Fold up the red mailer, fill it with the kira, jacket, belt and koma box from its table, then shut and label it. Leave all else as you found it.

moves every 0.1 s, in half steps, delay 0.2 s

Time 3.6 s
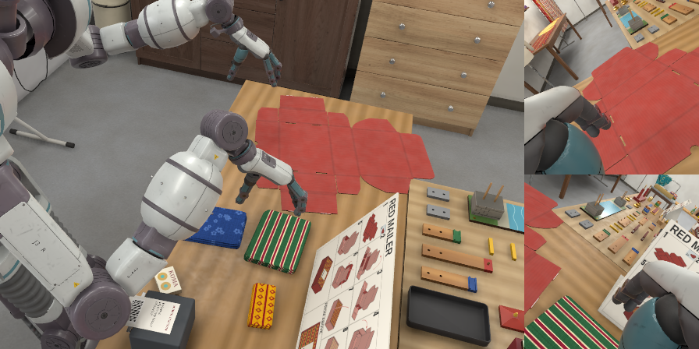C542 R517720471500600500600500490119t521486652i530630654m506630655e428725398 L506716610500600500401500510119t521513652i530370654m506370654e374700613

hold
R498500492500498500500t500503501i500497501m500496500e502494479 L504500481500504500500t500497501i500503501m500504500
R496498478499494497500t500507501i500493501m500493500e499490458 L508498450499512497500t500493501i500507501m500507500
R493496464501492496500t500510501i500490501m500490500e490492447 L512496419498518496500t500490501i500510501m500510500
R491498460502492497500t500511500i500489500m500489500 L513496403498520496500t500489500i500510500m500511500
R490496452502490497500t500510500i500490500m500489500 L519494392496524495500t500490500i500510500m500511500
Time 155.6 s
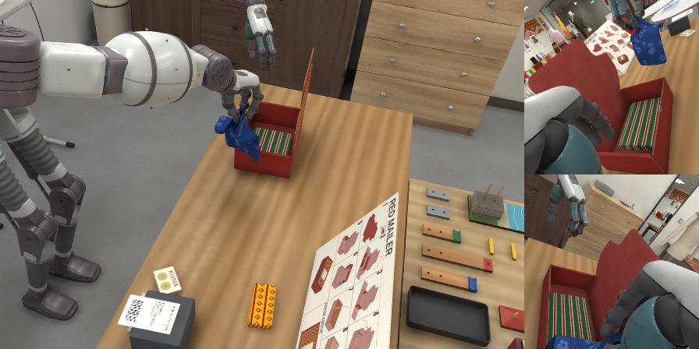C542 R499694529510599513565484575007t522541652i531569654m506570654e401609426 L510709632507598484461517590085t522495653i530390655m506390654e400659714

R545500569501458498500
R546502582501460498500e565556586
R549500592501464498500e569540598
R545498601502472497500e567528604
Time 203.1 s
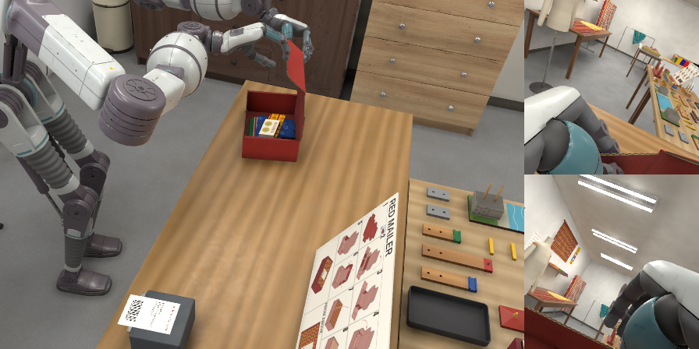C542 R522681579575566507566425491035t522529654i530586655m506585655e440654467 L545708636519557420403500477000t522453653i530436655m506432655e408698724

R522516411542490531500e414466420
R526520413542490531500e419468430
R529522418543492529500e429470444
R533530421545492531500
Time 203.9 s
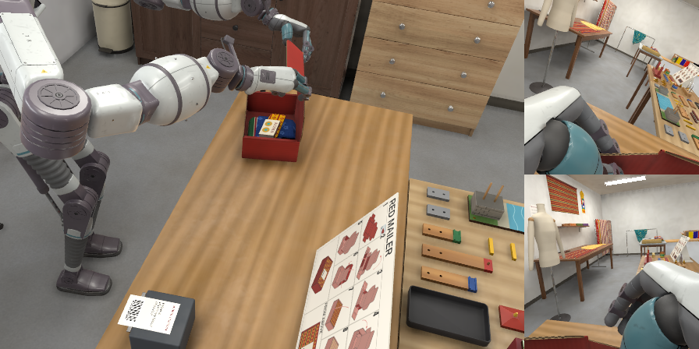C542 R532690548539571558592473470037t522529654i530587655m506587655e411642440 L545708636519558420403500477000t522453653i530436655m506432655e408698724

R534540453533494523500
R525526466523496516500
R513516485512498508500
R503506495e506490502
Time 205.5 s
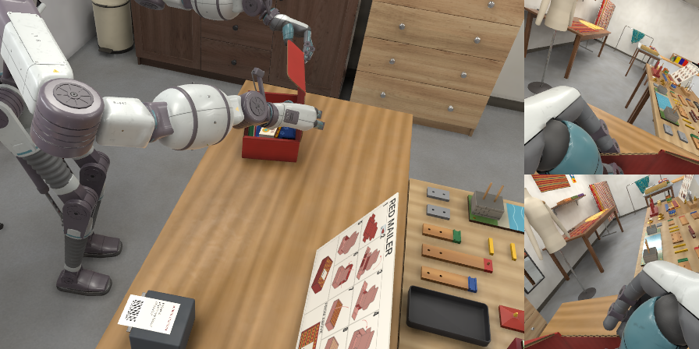C542 R542705545524558578596500471023t522536654i530581655m506580655e415643443 L546708635518558420403500478000t522453653i530436655m506432655e409697723

R500506507t499505500i500494500m500494500
Rt500505500i500494500m500494500
Rt500505500i500494500m500494500
Rt500505500i500494500m500494500
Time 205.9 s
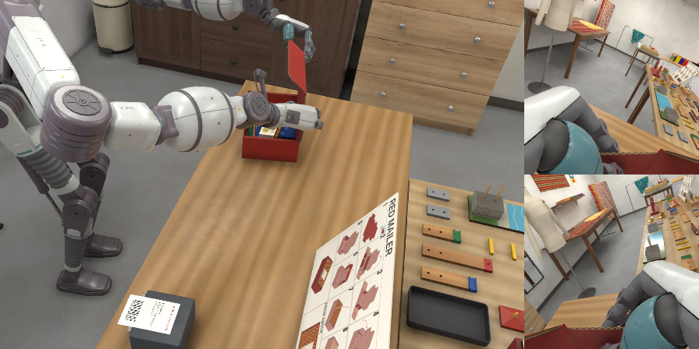C542 R543708548524558578595500470010t521542654i530574655m506572655e418648446 L546708635518558420403500478000t522452653i530435655m506431655e409697723

Rt500505500i500494500m500498500
R500500500t500504499i500497499m500498499
Rt501511496i500495497m500496497
Rt502516494i500492496m501493496
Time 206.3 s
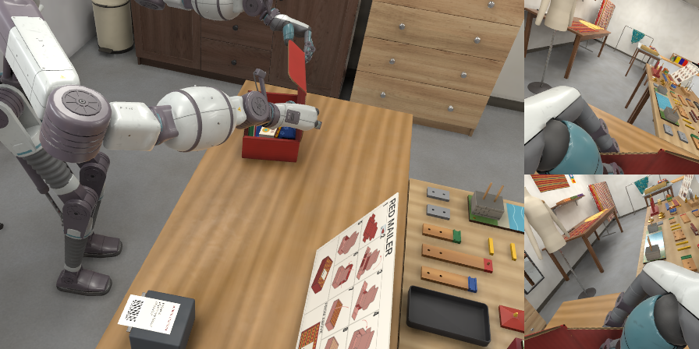C542 R543708548524558578595500470001t521546654i530567655m506569656e417648446 L546708635518558420403500478000t522452653i530435655m506431655e409697723

Rt502517493i500491496m501492496
Rt502517494
hold
Rm500492496
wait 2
R489500502500510500500e486522495 L489500498500492500500
R477500506500520500500e472546495 L476500496500480500500
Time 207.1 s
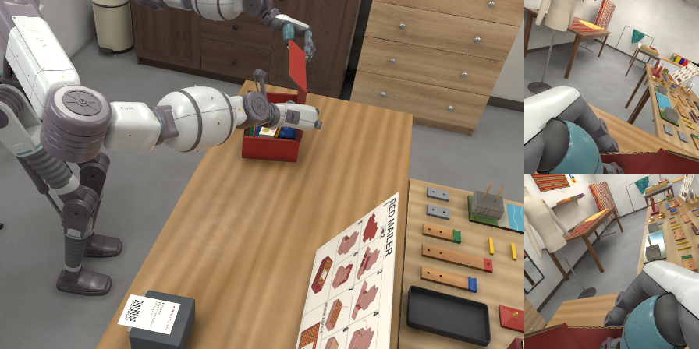C542 R543708548524558578596500470000t521548653i530565653m506568655e418649446 L546708635518558420403500478000t522452653i530435655m506431655e409698723

R464500510500530500500e465564498 L464502490500470500500
R464498514501536498500e471566507 L461498486500464500500
R466498521501540498500 L465500481498462499500
R471498528503540499500 L470498477498460499500
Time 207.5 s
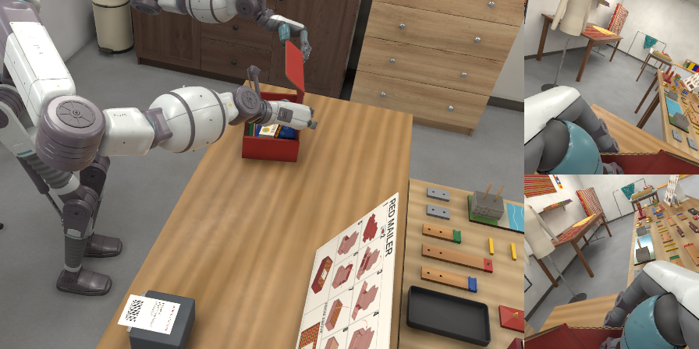C542 R540708549533558574591500459000t521548653i530565653m505568655e413656445 L543708635527558423406500466000t522452653i530435655m506431655e404703721

R475500536503540499500 L472502471500460500500e468574408
R477498540501540498500 L475500466500460500500e479566400
R481498542500538500500 L477498463500462500500
R483498542500538500500 L481498460500462500500
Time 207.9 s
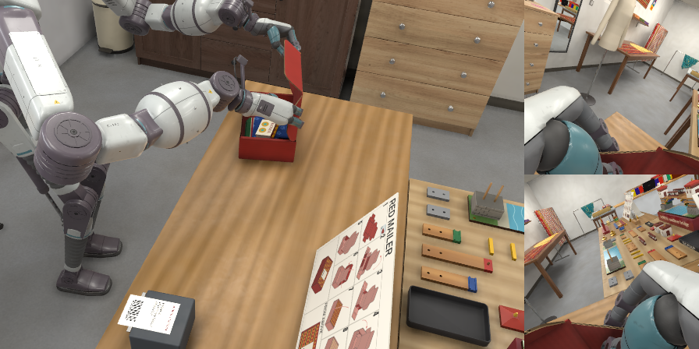C542 R534708551552558563577500436000t520549652i530567654m505568654e411667448 L537708633547558433418500442000t521451652i530433655m506431655e395718707

R487500544500538500500e547552569 L485500458500460500500
R488502545501538498500m501496499e552550577 L488502458500460500500t502485495m500502499
R490502546501536498500 L485504458498464499500e498530397
R483510546502530497500 L479510459498470496500e495518429
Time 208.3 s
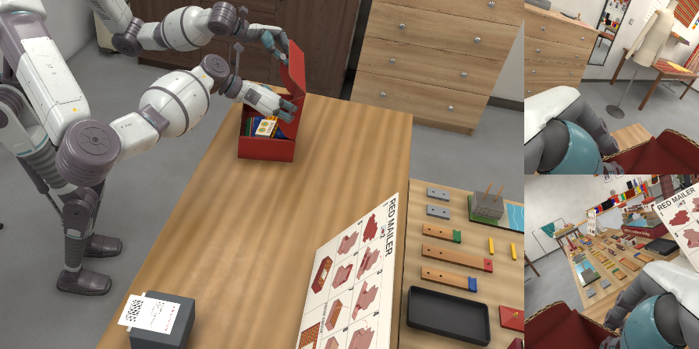C542 R531708556568558546556500417000t522549653i530570655m506565653e418678459 L534708627564557449437500422000t523451653i530431656m506434654e392729685

R468518536503516492500e498558549 L467520470496482492500e472516471
R453530526506504487500e458566522 L455530481495496489500t499486494m500504498
R446542519507496486500e436570509 L447542488493504488500
R450548517507494486500e431568506 L451548490492506487500
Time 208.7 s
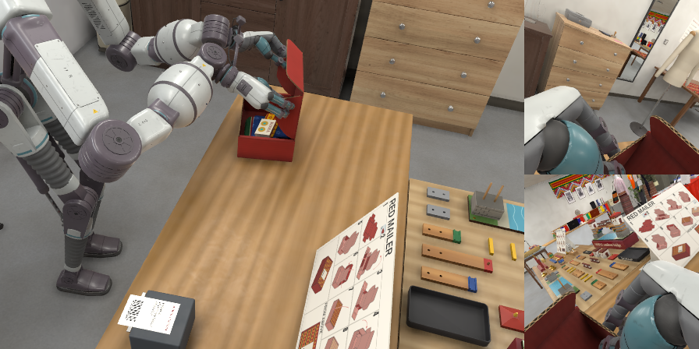C542 R529709561578555529536499407000t523550652i531573656m506568655e423687472 L531709623576554464457501410000t525450653i530428657m506432654e390733671

R458550515507494486500e427564508 L460550492492504487500
R464558514508494488500e424562511 L464558492491504489500
R469562510508494488500e423556513 L470562494491506489500
R474564506508494488500e425552514 L475564497492506490500
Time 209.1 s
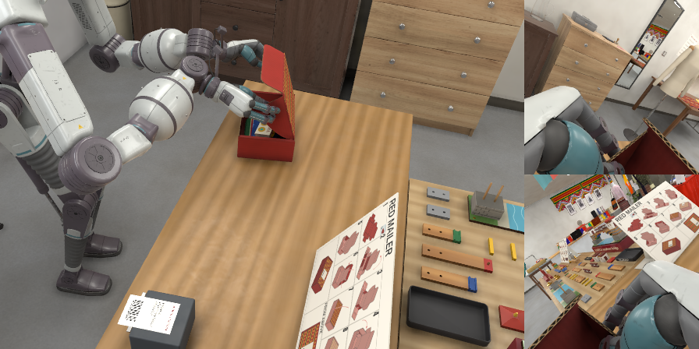C542 R518715562584544531535499406001t523551652i531574656m506570656e409701473 L520716623582544463458501409000t524450652i530427657m506432654e374737673

R481558504507496490500i498483494m500491495e429546515 L480558501494506491500
R487546501505496493500e439538514 L487546501495504494500
R494528501502496497500e461522507 L494528501498504496500
R498516503
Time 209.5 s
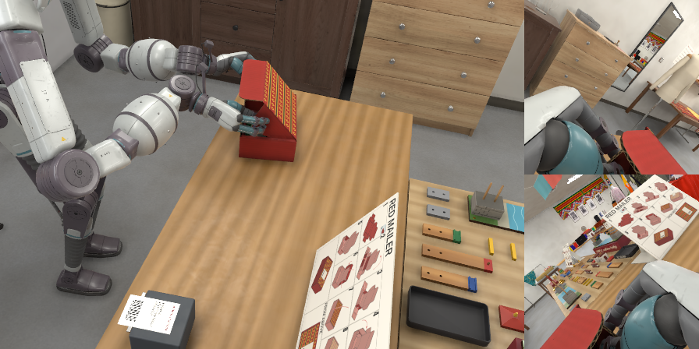C542 R512726562588535533535499406000t522550652i531572655m506570656e394712476 L514726624585535460457501410000t523451652i530428656m506432654e361738674

Ri499487496m500492497 L503506495499504502500
Lt502484495i499516494
hold
Rt502512496i500490496m501494497
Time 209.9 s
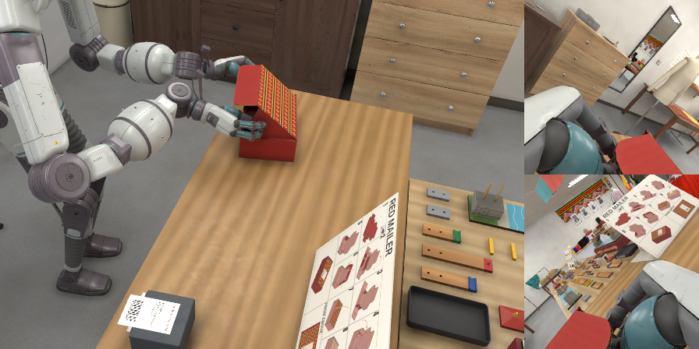C542 R511728561589532533535499406000t522549652i530571655m506569655e389715477 L513729625585532459457500410000t522451652i530430656m506432654e358738675

Rt501504499i500497499m500498499e493502500
R499506504t500500499i500501500m500501500e485508504
R498506503t500499500e479512505
R496504502i500501500m500501500e478512507
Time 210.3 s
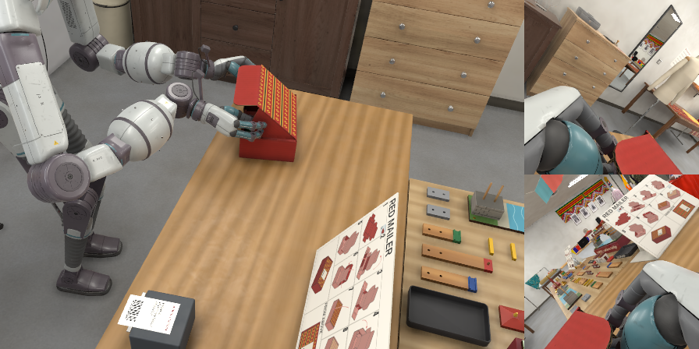C542 R511728561589533533535499407001t522548653i530571655m505569656e389715478 L513729625585532459457500410000t522451652i530429656m506432654e358738675

R494502501t500499500e477514509
R494500501t500497500i500502499m500503499e479514510 Lt503484494
R494504501t500492500i500505499m500508499e478514511
R496500499t500489500i499508498m501512499e479512510
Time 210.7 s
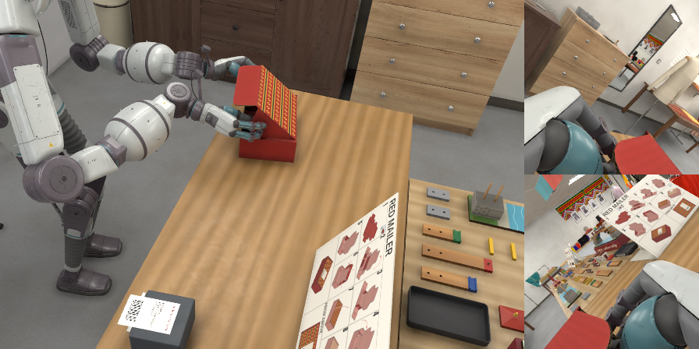C542 R510729561588533534536500407005t522547653i530574656m505571656e385718479 L513729625585533459456500410000t522451652i530430656m506432654e358738675

R496500499t500487500i499511498m501512499e484508506
R494502498t500487501i500510500m500510500
R496498499t500488501i500509501m500509500
R494500498t500488500i500509501m500509500 Lt504484494
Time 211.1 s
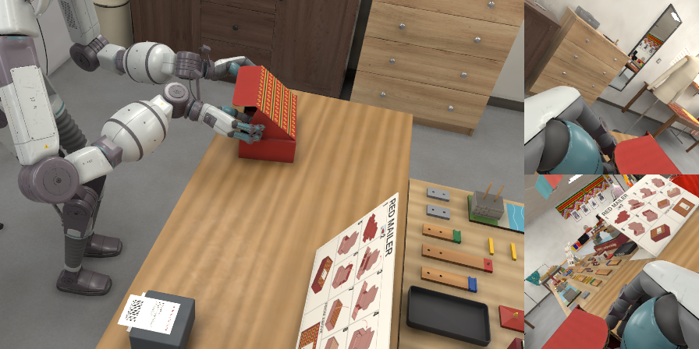C542 R509729561588533535537500407029t522535653i529584654m506584654e381720481 L513729624585533459456500410000t523451652i530430656m506432654e358738675

R487500498t500488500i500510500m500510500
R477500499t500488500i500511500m500511500
R457500499t500488500i500511500m500511500e473498486
R441498494t500488500i500511500m500511500e463494477
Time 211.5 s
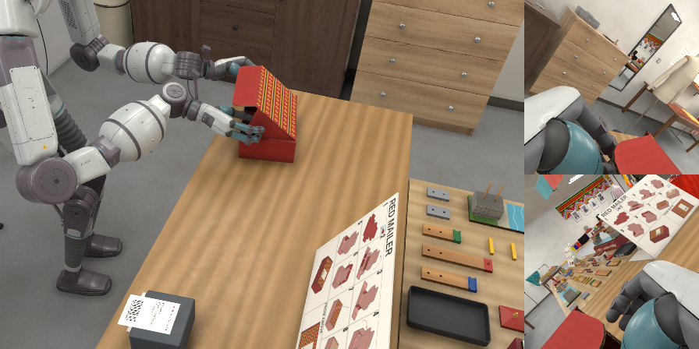C542 R507729561588533535537500407055t522520653i530596655m506596655e379720481 L513729624585533459456500410000t523451652i530430656m506432654e358738675

R438488467t500488500i500511500m500511500e455478452
R446476437500498500500t500491500i500509500m500509500e440468439
R465460423495490507500t500495500e441450423
R480450433491480513500e467428407
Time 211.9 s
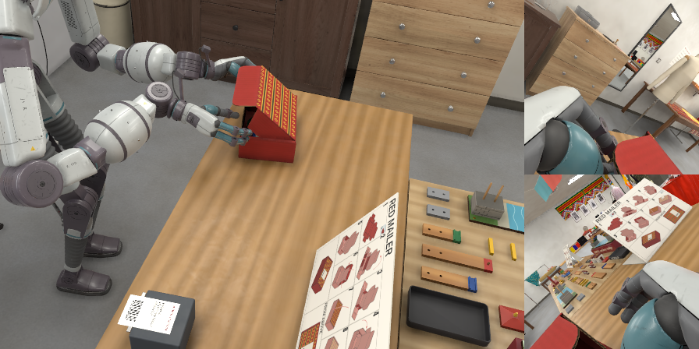C542 R495727557588534535537500407083t521506653i530610655m506609655e372719476 L513729624585533458456500410000t523451652i530430656m506432654e358738675

R498442460486470517500e510406400
R512446486483462522500
R517444500480458525500
R517444504480456525500
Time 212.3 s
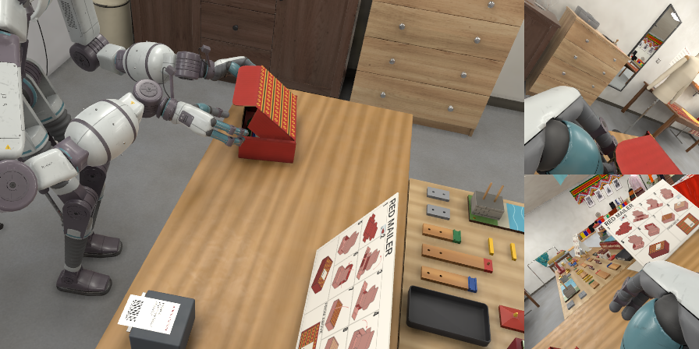C542 R492717547578544545551498414090t521502653i530613655m506613655e366705458 L513729624585533459456500410000t523451652i530430656m506432654e358738675

R515444506480456525500 Lt505483494i499515495
R520448509482458526500
R525456527482458526500e573422475
R530466548482458526500
